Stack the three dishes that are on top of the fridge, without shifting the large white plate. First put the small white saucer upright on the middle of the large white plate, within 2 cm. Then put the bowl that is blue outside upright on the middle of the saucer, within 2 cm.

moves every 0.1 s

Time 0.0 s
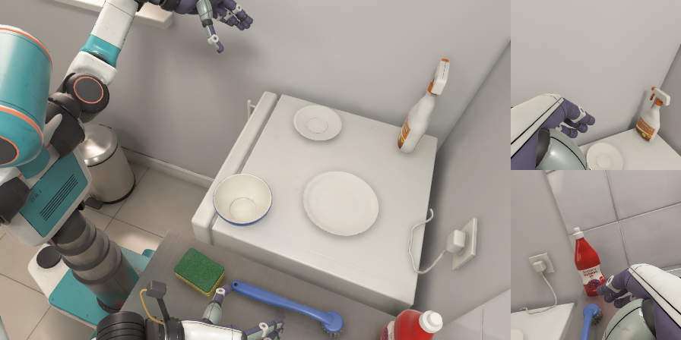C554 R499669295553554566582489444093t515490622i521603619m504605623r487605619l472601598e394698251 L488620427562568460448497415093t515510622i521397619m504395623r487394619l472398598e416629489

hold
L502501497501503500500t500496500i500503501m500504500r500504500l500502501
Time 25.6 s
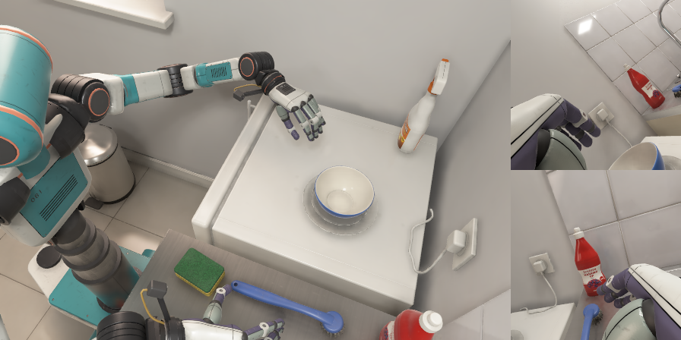C554 R499669295552554566582489444093t515490622i521603619m504605623r487605619l472601598e394698252 L530673401542574448454567558051t515485622i521417623m504420623r487420619l472418606e437694473

L500499499i500503500
hold
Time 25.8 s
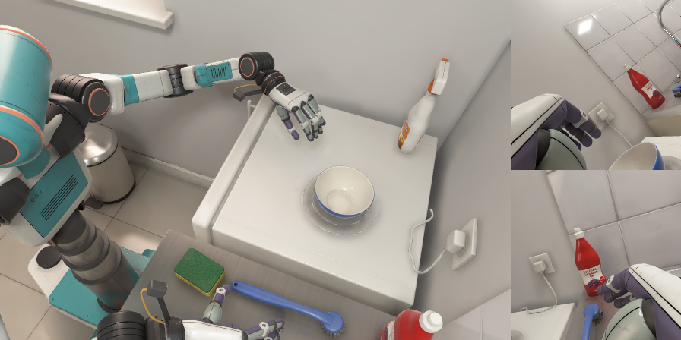C554 R499669295553554566582489444093t515490622i521603619m504605623r487605619l472601598e394698252 L530673400542574448454567558050t515485622i521419623m504420623r487420619l472418606e438694473

R499500499 Li500502500
hold
hold
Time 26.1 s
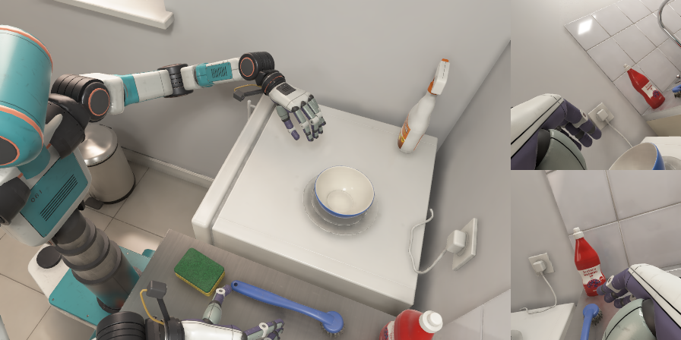C554 R499669295553554566582489444093t515490622i521603619m504605623r487605619l472601598e394698251 L530673400542574448454567558050t515485622i521420623m504420623r487420619l472418606e438694473

hold
hold
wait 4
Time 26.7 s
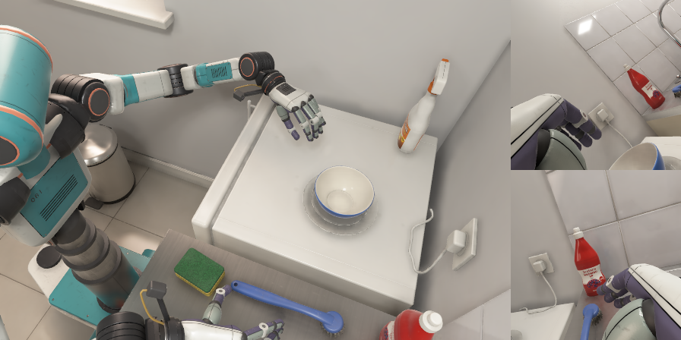C554 R499669295553554566582489444093t515490622i521603619m504605623r487605619l472601598e394698251 L530673400542574448454567558050t515485622i521420623m504420623r487420619l472418606e438694473

hold
hold
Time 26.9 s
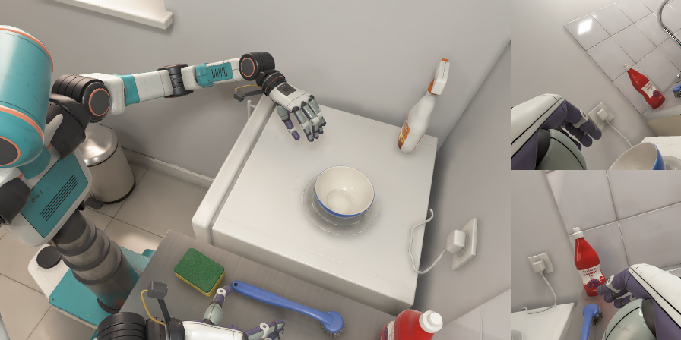C554 R499669295552554566582489444093t515490622i521603619m504605623r487605619l472601598e394698251 L530673400542574448454567558050t515485622i521420623m504420623r487420619l472418606e437694473

hold
R500499500 L500500500
R500500499 L500500499
L500499499
hold
hold
hold
hold
hold
hold
hold
hold
hold
hold
hold
hold
hold
hold
hold
R500499501
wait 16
L499499500
R499499500
L500500498
hold
hold
hold
R500500500
hold
hold
hold
hold
hold
hold
hold
hold
hold
hold
hold
L499499501
hold
R500500500 L500500500
R501500501 L500500501
hold
hold
hold
hold
R498499499
hold
L500499499
R500500500
hold
hold
hold
hold
hold
hold
hold
hold
hold
hold
R500500500 L500500500
R500500499 L500500499
hold
hold
hold
hold
hold
hold
hold
hold
L499499501
hold
hold
hold
R500499500
hold
hold
hold
hold
R500500500 L500500500
R500500501 L500500501
hold
hold
R500499500
hold
R499500499
R499500499
hold
hold
hold
hold
hold
hold
hold
hold
hold
hold
hold
L499499500
hold
R500500500 L500500500
R500500499 L500500499
L500499499
hold
hold
hold
L499500502
hold
hold
R500499500
hold
L500499500
hold
hold
hold
hold
hold
hold
hold
L500500500
done
